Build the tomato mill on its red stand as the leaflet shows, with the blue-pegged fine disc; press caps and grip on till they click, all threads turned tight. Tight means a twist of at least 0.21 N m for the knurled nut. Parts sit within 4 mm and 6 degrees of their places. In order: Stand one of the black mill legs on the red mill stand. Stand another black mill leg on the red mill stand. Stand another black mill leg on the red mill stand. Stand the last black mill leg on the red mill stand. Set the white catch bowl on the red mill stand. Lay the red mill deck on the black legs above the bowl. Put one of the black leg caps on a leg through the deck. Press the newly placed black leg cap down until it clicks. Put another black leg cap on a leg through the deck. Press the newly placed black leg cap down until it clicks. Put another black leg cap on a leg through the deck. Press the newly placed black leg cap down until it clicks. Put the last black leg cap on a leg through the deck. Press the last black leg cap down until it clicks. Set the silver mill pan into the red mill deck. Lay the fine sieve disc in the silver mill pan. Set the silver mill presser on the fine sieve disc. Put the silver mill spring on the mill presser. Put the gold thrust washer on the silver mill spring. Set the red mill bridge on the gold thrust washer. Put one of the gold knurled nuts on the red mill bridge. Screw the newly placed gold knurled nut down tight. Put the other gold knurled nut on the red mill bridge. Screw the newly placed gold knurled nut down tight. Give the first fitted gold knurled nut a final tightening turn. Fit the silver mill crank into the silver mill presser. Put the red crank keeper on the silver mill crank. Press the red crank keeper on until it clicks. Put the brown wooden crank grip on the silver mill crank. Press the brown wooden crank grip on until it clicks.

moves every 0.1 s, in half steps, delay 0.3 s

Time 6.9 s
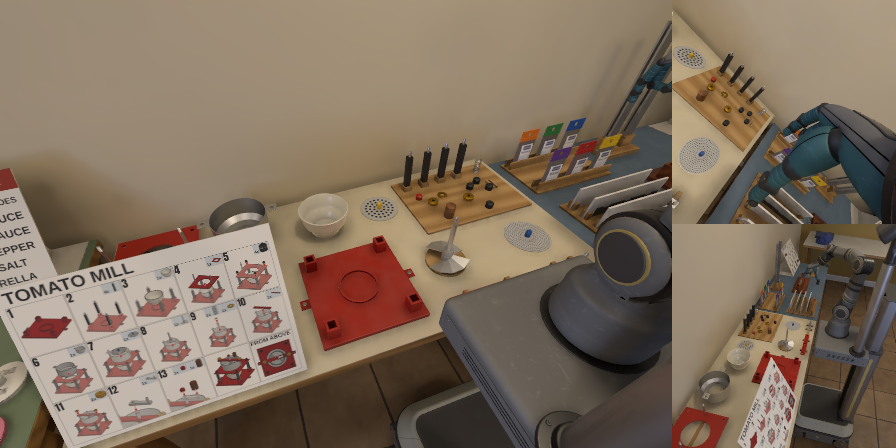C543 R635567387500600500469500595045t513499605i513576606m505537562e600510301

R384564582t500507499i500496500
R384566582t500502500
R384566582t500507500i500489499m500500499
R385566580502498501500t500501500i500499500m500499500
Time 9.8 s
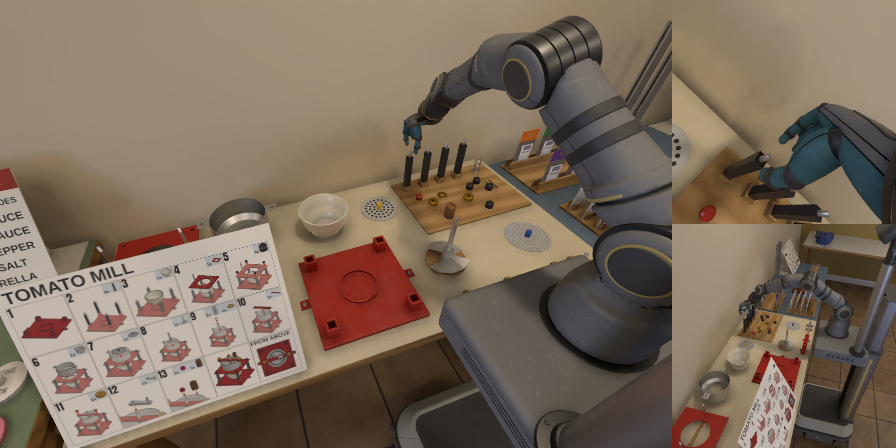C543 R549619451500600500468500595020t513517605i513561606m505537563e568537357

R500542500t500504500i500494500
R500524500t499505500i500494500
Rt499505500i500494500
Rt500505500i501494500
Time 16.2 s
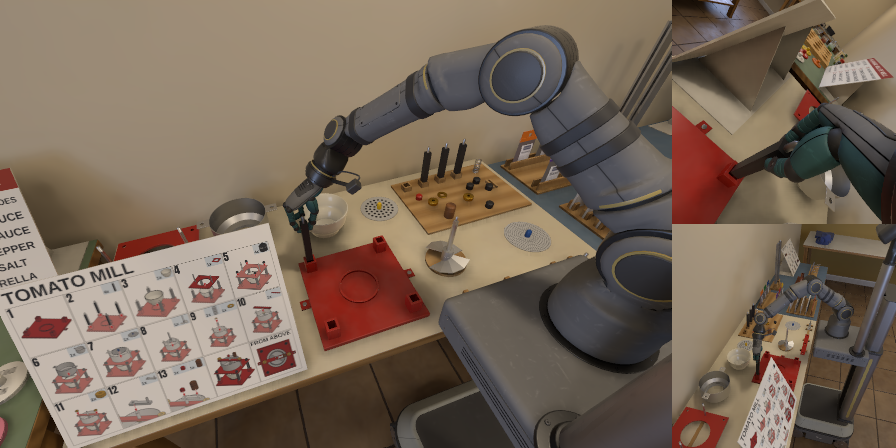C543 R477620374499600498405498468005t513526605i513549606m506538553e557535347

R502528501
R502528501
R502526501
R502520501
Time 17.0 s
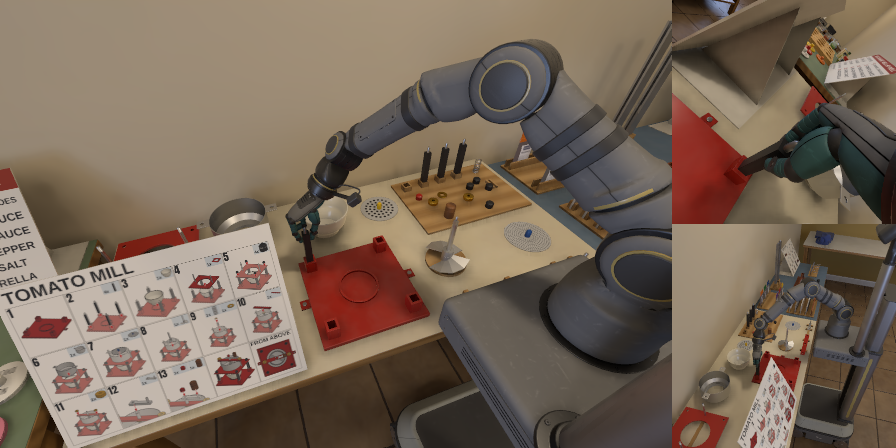C543 R477628374499600498405498468005t513526605i513549606m506538553e555539350

Rt500508498i501491497
R502498501t500503499i500497499
Rt500499500i500501500
Rt500499500i500501500
Rt500498500i500502500
Rt500498500i499502500
Rt500494500i499507500m500500501
Rt500491500i500510500m500500502
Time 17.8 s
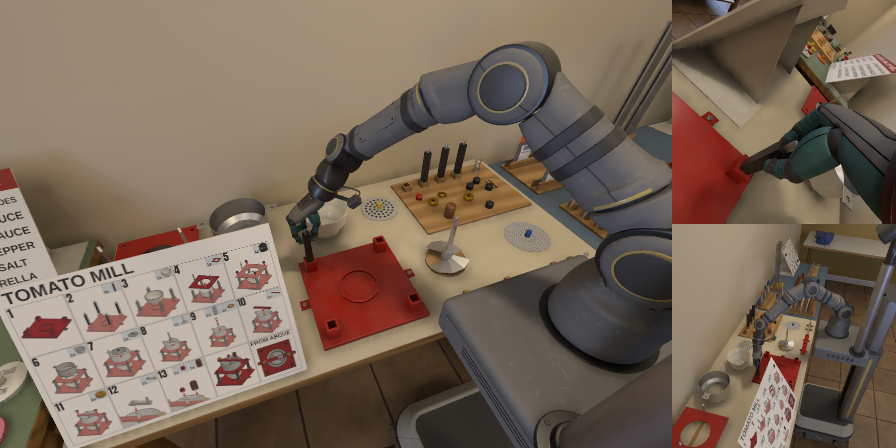C543 R477629374499600498405498468009t513524605i513552606m506538553e555539350

R502492501t500500499i500502499m500499504
R507474505498502499500t500497499i500504499m500499507
R511450510498504499500t500496500i500506500m500499506
R522422521500510500500i500507500m500500505
R533404533500518500500e532444469
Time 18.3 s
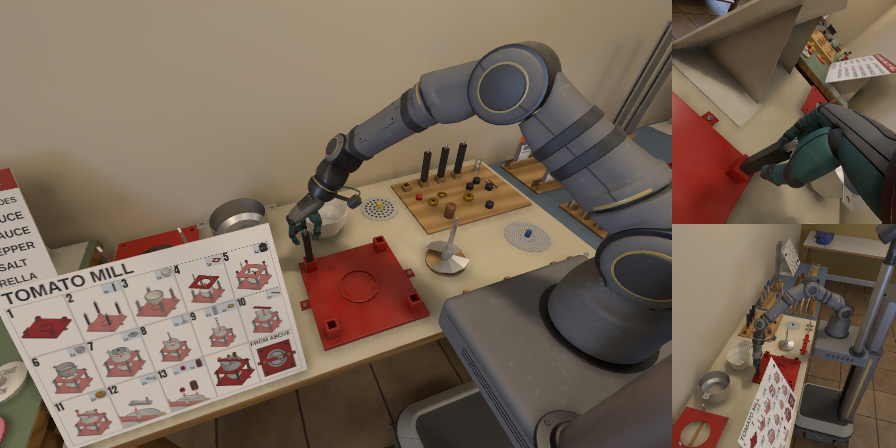C543 R477628374498600498405498468017t513519604i513558606m506537555e555539350

R550414549500526500500m500500502
R565436563500534500500
R578466578500542500500
R588486586501546498500
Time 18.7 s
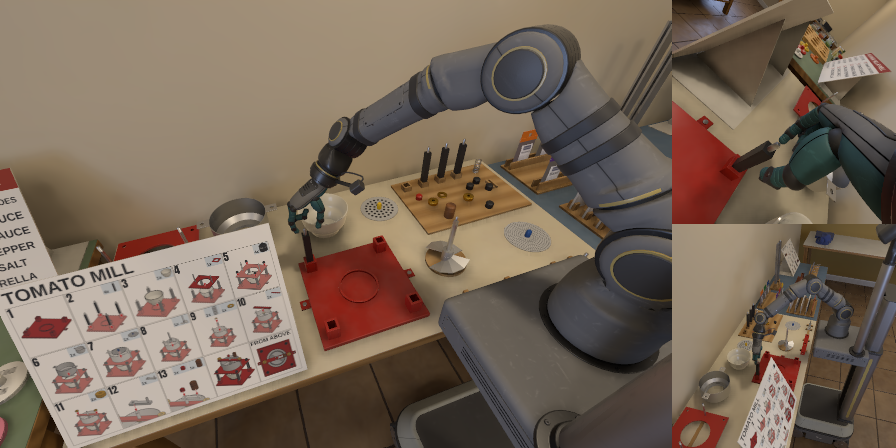C543 R480617377498600498404498474024t513514605i513565605m506537561e560531346

R593498592499550497500
R595502593499550497500
R597504593501552498500
R595502593501550498500
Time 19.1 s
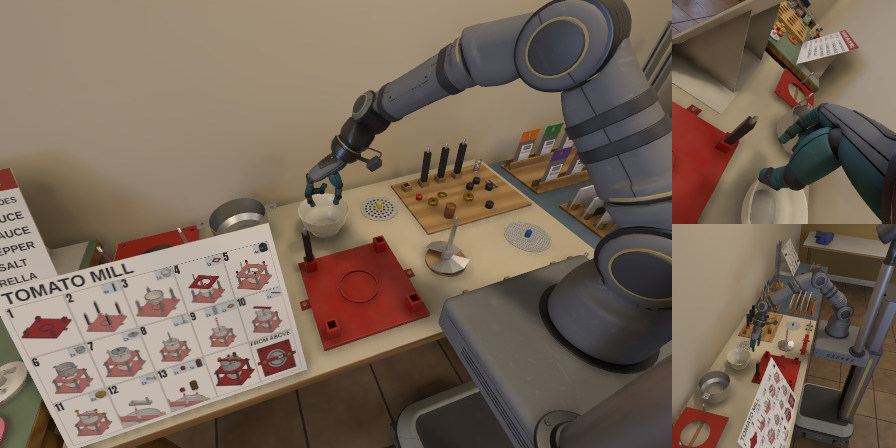C543 R492611389498600498400498496025t513514605i513565605m506537562e567526345

R595504593501550498500
R595504593500550500500
R597504593500550500500
R595504593500550500500
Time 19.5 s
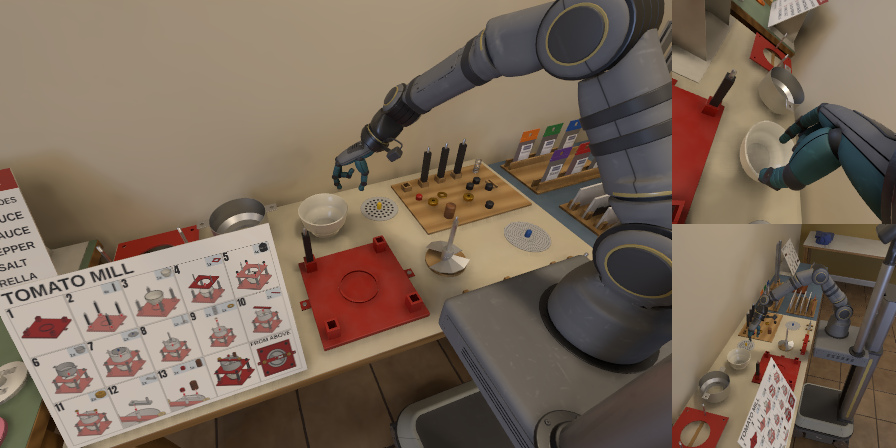C543 R507612403499600498403499523025t513514605i513565605m506537562e572524346

R595504593501552498500
R595504593501552498500e504510514
R595504593501552498500
R595504593501550498500
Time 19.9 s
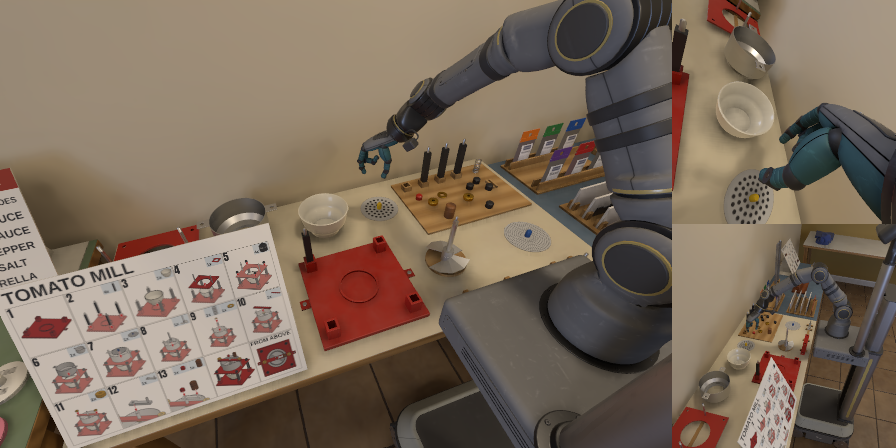C543 R522613417498600498413499549025t513514605i513565605m506537562e575524348

R593504592501550498500
R595504593503550499500
R595504593503550499500
R593504592503550499500
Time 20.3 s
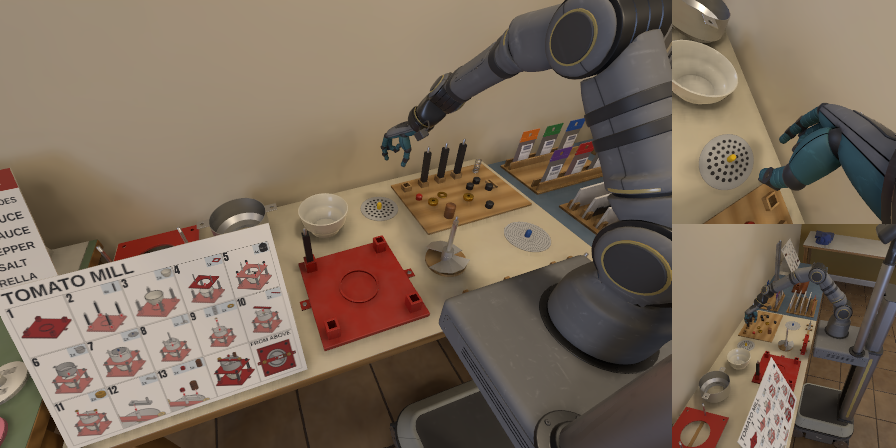C543 R537613431499600499430500571025t513514605i513565605m506537562e576527351

R587506585501546498500
R577510576501542498500
R562516560501534498500
R545518546503526499500
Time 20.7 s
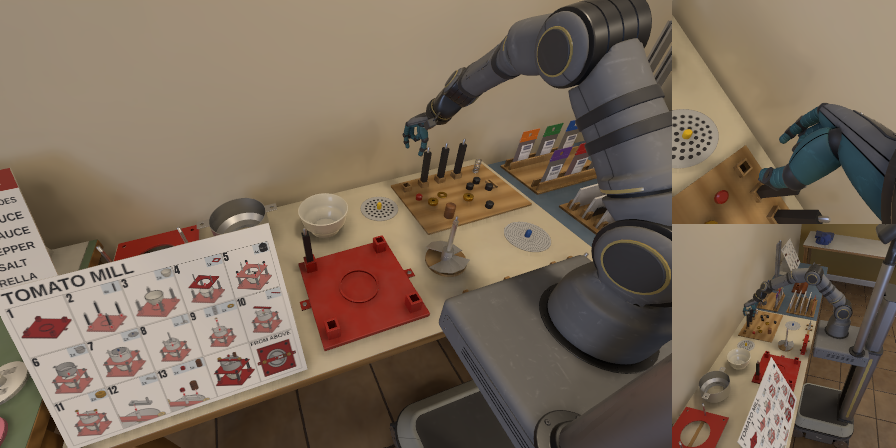C543 R552614446499600499451500587025t513514605i513565605m506537562e575532356

hold
R514506514
R505502504500502500500
hold
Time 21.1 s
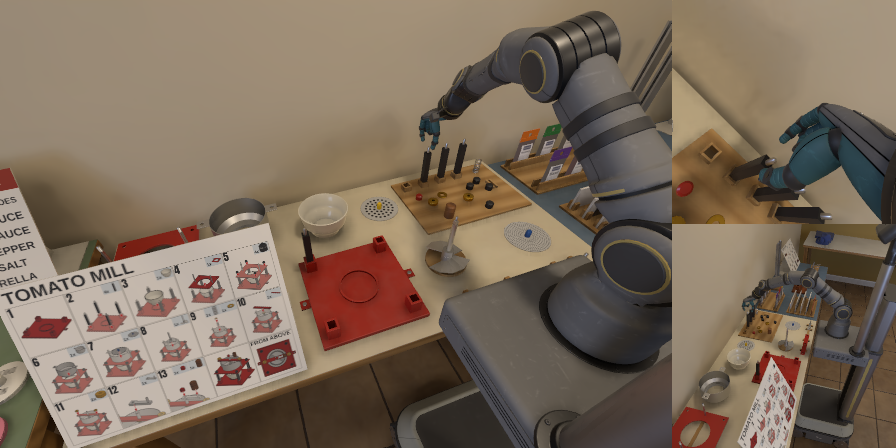C543 R562617455500600499468500595025t513514605i513565605m506537562e574537360

hold
R500504500t500501500i500499500
R498526499t500506500i500495500
R497550501501498498500
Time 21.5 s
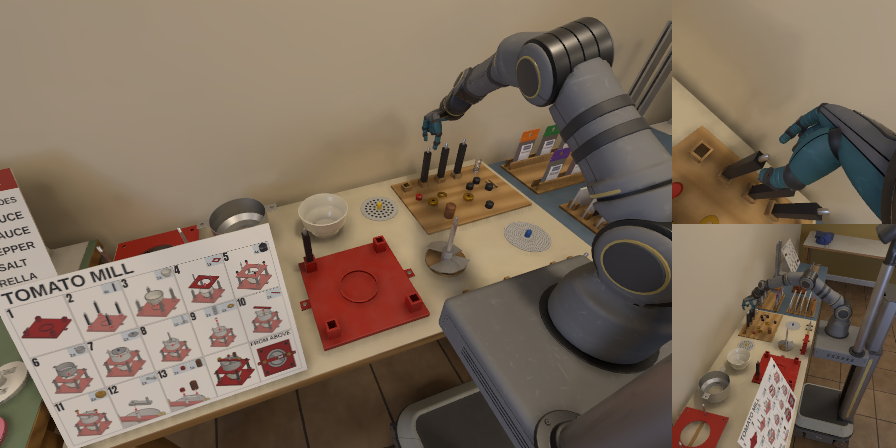C543 R563617456500600500470500595025t513514605i513565605m506537562e574538361

R497564501t500505500i500495500
R499564502t500505500i500495500
R500550500t500504500i500495500
R500532500t500505500i500494500
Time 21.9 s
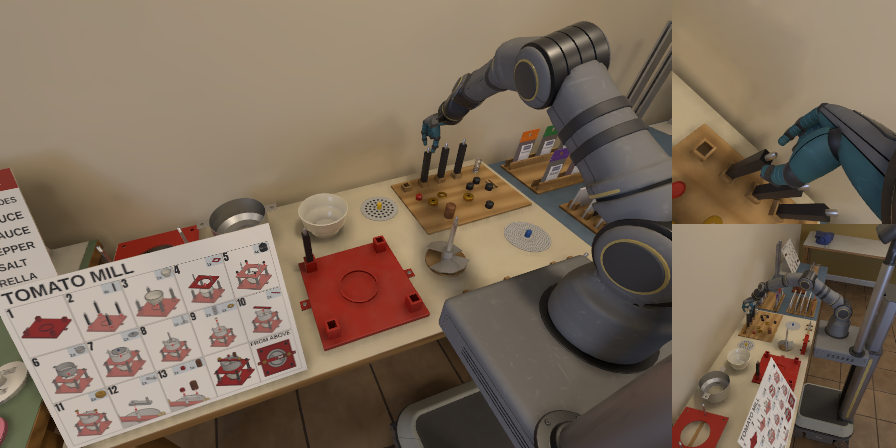C543 R563623456500600500469500595017t513519605i513560605m506537562e574540362

R501518498t499505500i500494500
Rt500505500i501494500
Rt500505500i501494500
Rt500502500i500498500
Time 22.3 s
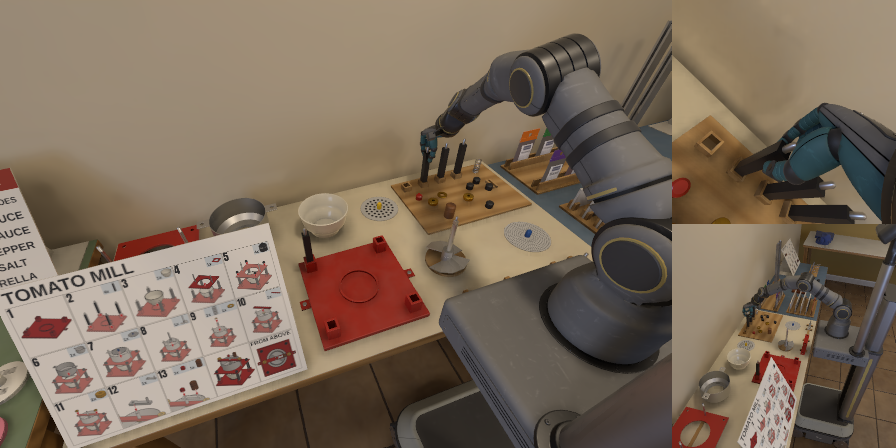C543 R563630456501600500469500595009t513524605i513554606m506537562e575543364

Rt500505498i500495498
Rt501509497i501491497m500500497
Rt501512496i502489496
hold
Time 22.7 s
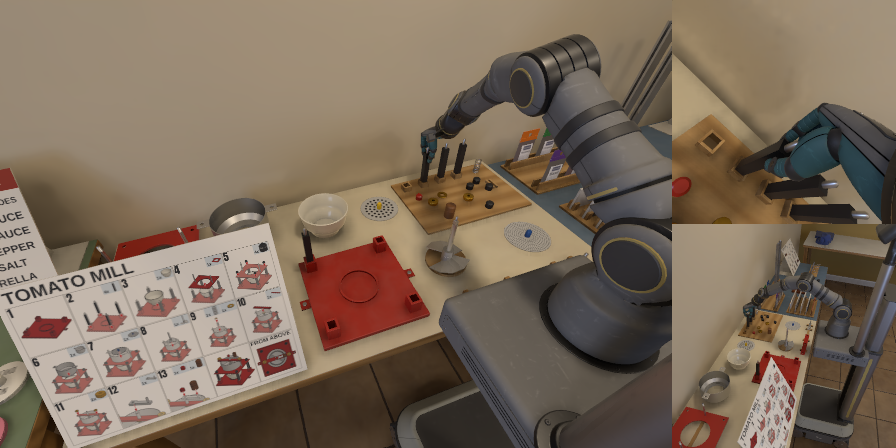C543 R563630456501600500469500595006t513526605i513551606m506537562e575543364

Ri502489496m500500497
hold
Rm500500497
hold
Rm500500497
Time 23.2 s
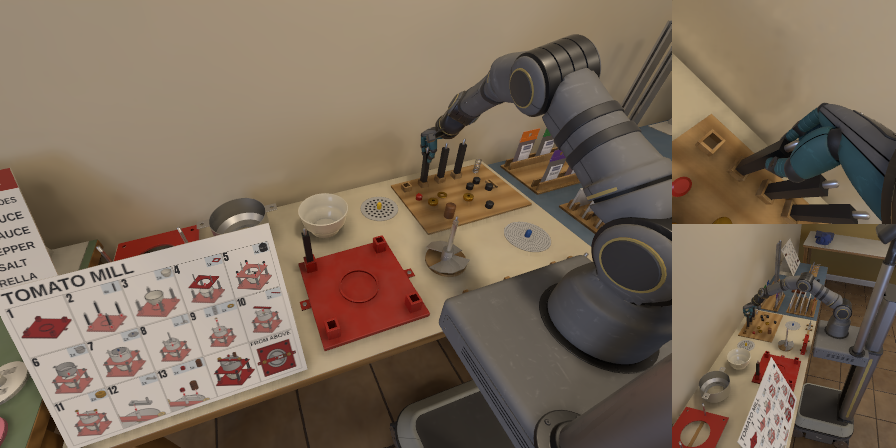C543 R563630456501600500469500595004t513527604i513550605m506537558e575543364

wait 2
R500484500m500500498
R500466500e491486488
R499438497e488472479
R496416492502498501500e488462473
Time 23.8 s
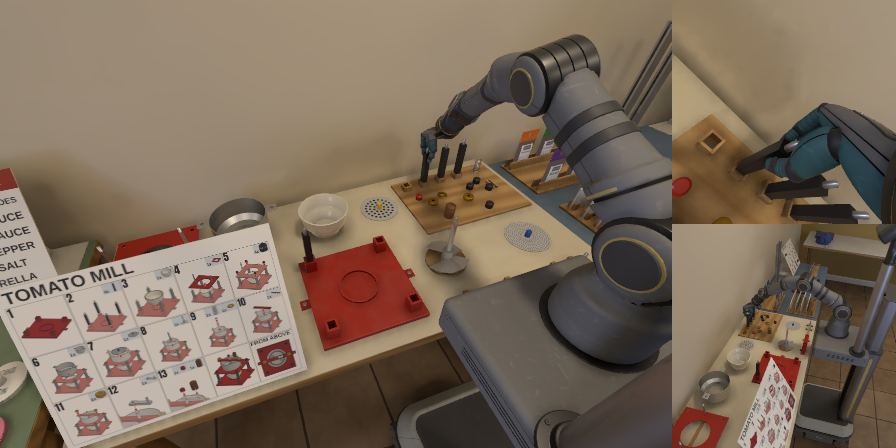C543 R563630456501600500469500595004t513527604i513550605m506537554e575543364

R487414476500492500500
R477424456500484500500
R460448427500474500500
R446468400499464502500
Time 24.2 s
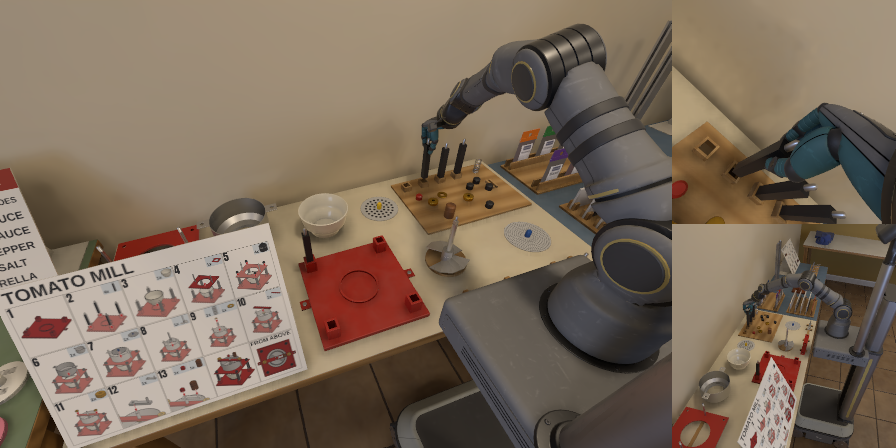C543 R562619455500600501468500595004t513527604i513550605m506537553e574538360

R435484382500458500500
R432494374498454499500
R429498371498454499500
R429500371498454499500
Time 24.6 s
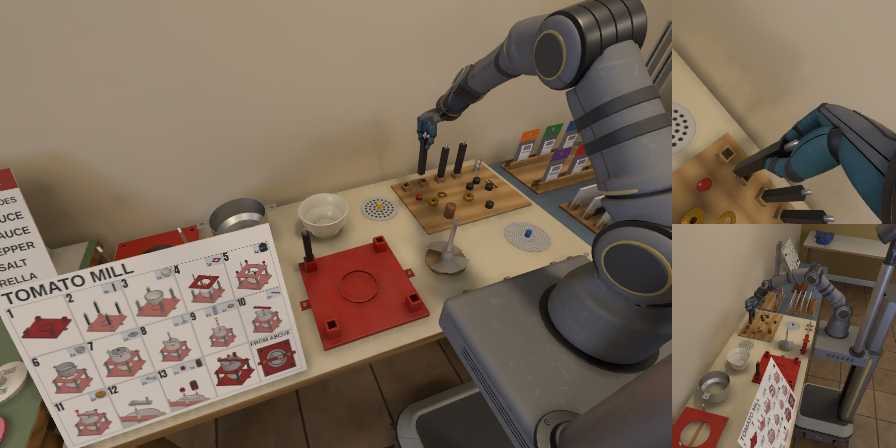C543 R554612442500600501453499588004t513527604i513550605m506537553e576527352

R430500372498454499500
R430500372498452499500
R429500371498452499500
R428500373497452501500
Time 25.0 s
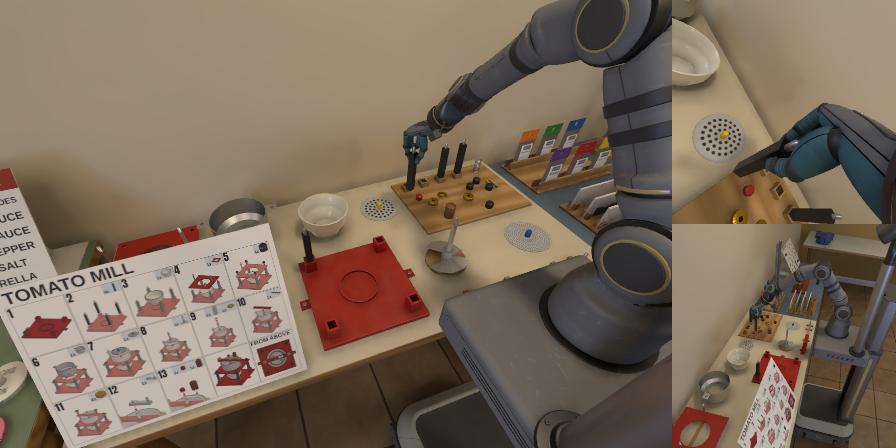C543 R542612422500600501433500574004t513527604i513550605m506537553e579520343

R430500374497454501500
R430502374497454501500
R430504374500454500500
R430508374500454500500
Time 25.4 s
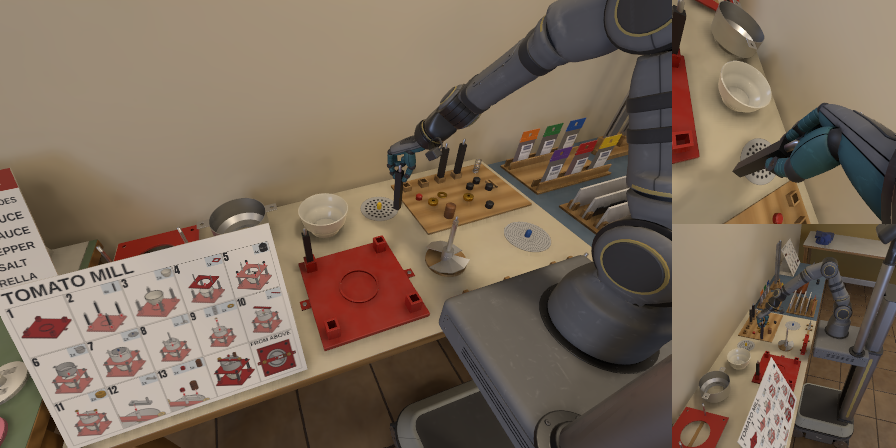C543 R531612402500600501416500555004t513527604i513550605m506537553e581516336

R430510374500454500500
R430512374498456499500
R429510376498456499500
R430510374498456499500
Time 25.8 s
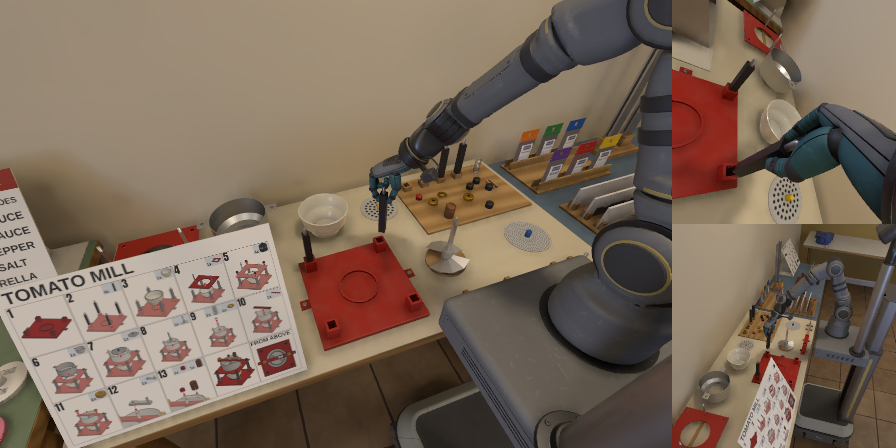C543 R519613382500600501405500532004t513527604i513550605m506537553e581514331

R432510374499456502500
R435510371499456502500e472504488
R439510371499456502500
R441510371498456499500
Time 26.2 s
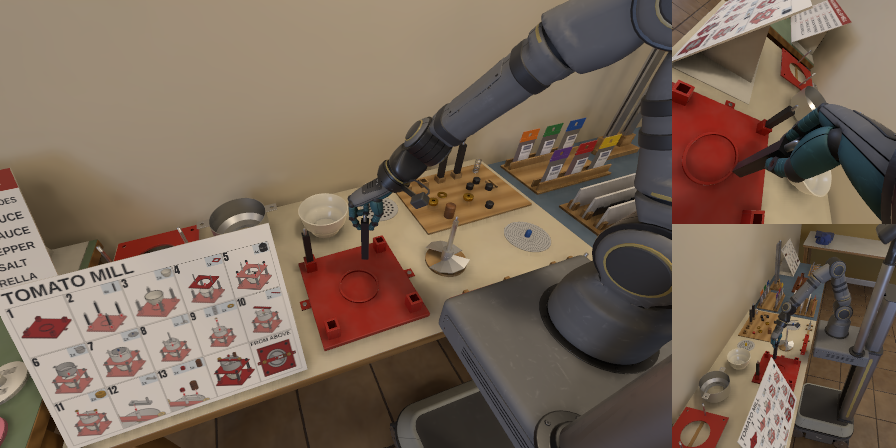C543 R507615363501600501400501509004t513527604i513550605m506537553e578514329

R447510378498458499500
R452508390498462499500
R463506413499470502500
R472504435499478502500
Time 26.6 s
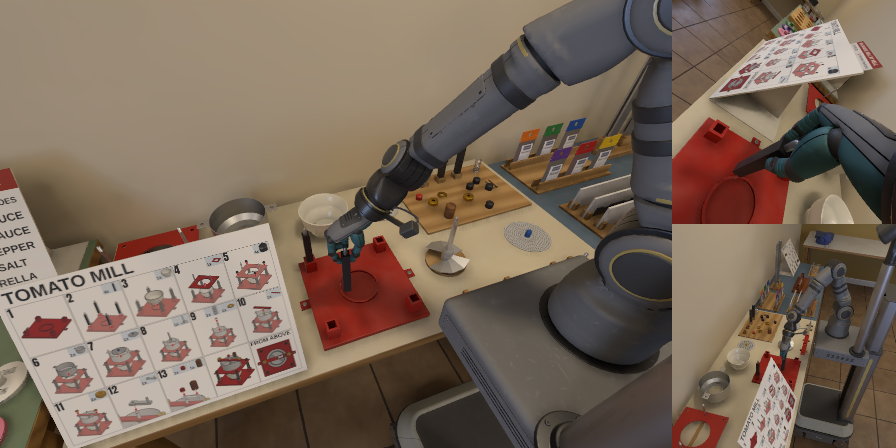C543 R497617343501600501401501485004t513527604i513550605m506537553e573515328

R484502461499486502500
hold
Rt502511497m500501499
hold
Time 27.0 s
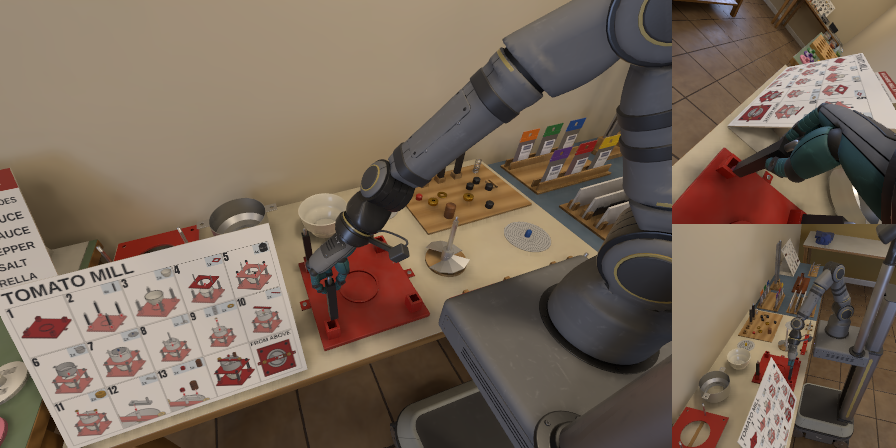C543 R491618330500600500404500471004t513527604i513550605m506537553e570516327

hold
hold
hold
R503498503
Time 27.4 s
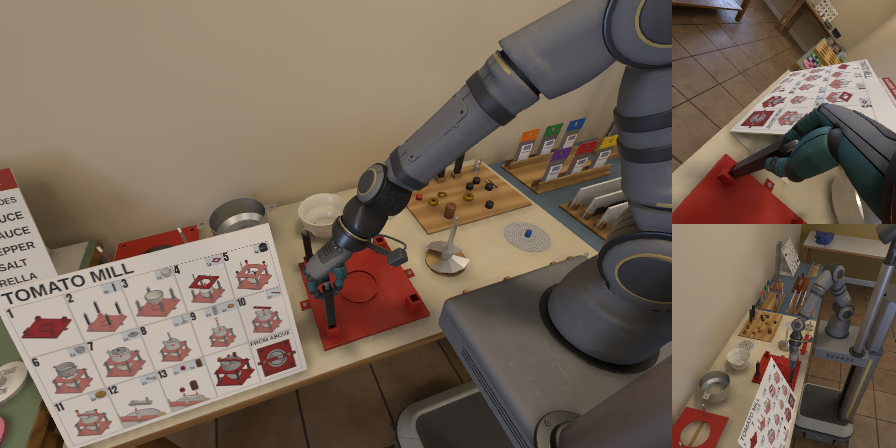C543 R491618329500600500405500469005t513527604i513550605m506538552e569516328

hold
hold
R501498503
R501498503
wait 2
R501504504499500497500
